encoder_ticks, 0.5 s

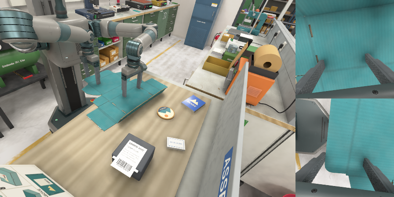R joints 117 19 -102 138 -79 72 27, 365 -44 20, 9 -1 -100, 100 -2 9, 101. L joints 100 20 -93 91 -81 90 70, 616 44 26, 1 0 -100, -2 -100 0, 109. Torso joints 548. Base. Camera 1092 -506 584, -42 65 -64, 78 62 12
3384,2259,882,3618,1153,2862,2350,101,3187,2272,994,3087,1129,3077,2849,109,548,0,0,2048

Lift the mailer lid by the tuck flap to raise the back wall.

3334,2312,911,3463,1339,2917,2126,100,3168,2271,981,3086,1114,3060,2857,110,546,0,0,2048
